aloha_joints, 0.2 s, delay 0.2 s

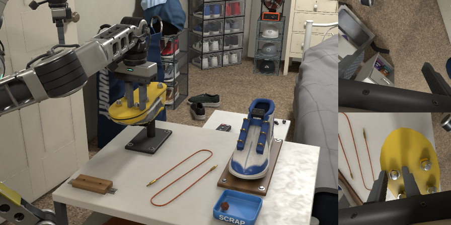R joints 118 33 -102 87 113 -95 5, 472 -153 189, 0 0 -100, -73 68 0, 28. L joints 14 121 11 112 129 -100 25, 294 370 259, 0 0 -100, 0 100 0, 110. Torso joints 294. Base. Camera 283 -1210 633, 24 88 -40, 97 -26 -1
[0.240, 2.118, 0.191, 1.961, 2.245, -1.740, 0.437, 1.00, 2.051, 0.578, -1.776, 1.516, 1.964, -1.660, 0.094, 0.26, 0.294, 0.000, 0.000, 0.000]

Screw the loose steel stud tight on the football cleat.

[0.238, 2.121, 0.194, 1.958, 2.248, -1.741, 0.436, 1.00, 1.989, 0.587, -1.681, 1.515, 1.911, -1.712, -0.790, 0.26, 0.293, 0.000, 0.000, 0.000]
